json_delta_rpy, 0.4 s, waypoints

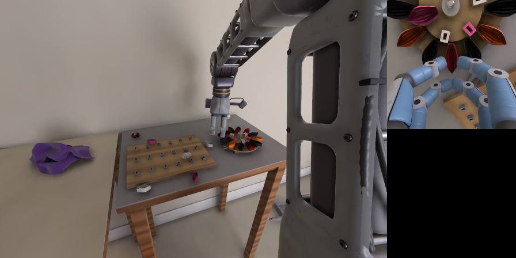R 805 -107 41, 0 0 -100, -87 48 0, 13, tips 19 -14 146, 18 15 146, -18 5 143, -18 -5 143. Base. Head -19 28. Camera 327 160 344, 83 -29 -47, -33 -94 0

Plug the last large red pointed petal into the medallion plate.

{"arm": {"position": {"x": 0.2, "y": 0.0, "z": -3.7}, "rotation": {"roll": 0.0, "pitch": 0.0, "yaw": -0.6}, "grip": 0.00, "thumb": {"thumb_x": 0.0, "thumb_y": 23.8, "thumb_z": -12.4}, "index": {"index_x": 0.0, "index_y": -34.5, "index_z": -19.7}, "middle": {"middle_x": 0.0, "middle_y": -24.6, "middle_z": -15.8}, "ring": {"ring_x": 0.0, "ring_y": 24.6, "ring_z": -15.9}}}
